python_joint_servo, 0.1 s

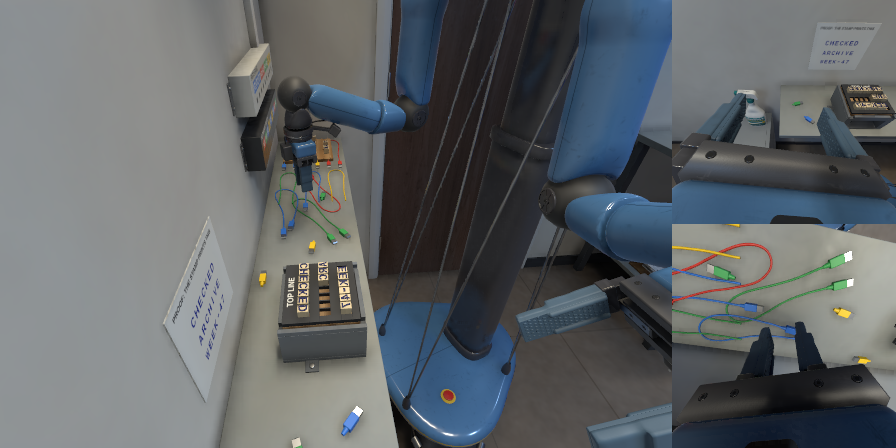R joints 2 -6 119 0 -113 0, 385 -223 120, -1 1 -100, 2 100 1, 30. L joints 67 2 119 67 -101 109, 402 455 292, 84 -33 -42, -43 -89 -16, 94. Torso joints 803. Base. Camera 620 515 552, -32 -74 -59, -91 42 -3
right.servo_j([0.030, -0.102, 2.076, 0.006, -1.980, -0.007])
right.gripper.move(0.030)
left.servo_j([1.168, 0.032, 2.076, 1.178, -1.764, 1.900])
left.gripper.move(0.094)
torso.move(0.803)
base.move(0.000, 0.000, 0.000)

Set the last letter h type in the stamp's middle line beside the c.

right.servo_j([0.204, -0.140, 2.100, -0.004, -1.957, 0.024])
left.servo_j([1.169, 0.031, 2.077, 1.178, -1.764, 1.901])
